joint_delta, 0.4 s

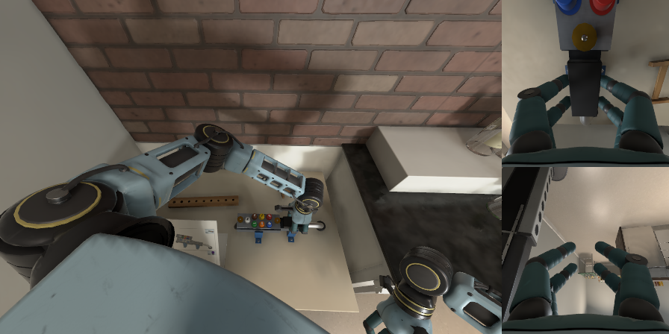R joints 58 66 -94 127 88 -100 137, 191 -269 1063, -61 -20 -76, 31 -95 0, 26, tips 18 -21 131, 19 21 131, -19 20 131, -19 -21 131. L joints 68 13 -107 82 -109 66 104, 413 12 949, -2 0 -100, 88 48 -1, 36, tips 18 25 130, 19 -27 131, -19 -27 131, -19 25 130. Torso joints 924. Base. Camera 119 35 1616, 52 31 -80, 50 -86 0

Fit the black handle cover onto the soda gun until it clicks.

R500500500498500500499500t500500500i500500500m500500500r500500500 L503500501501503505499517t500511501i500491500m500490500r500512500 B500500500
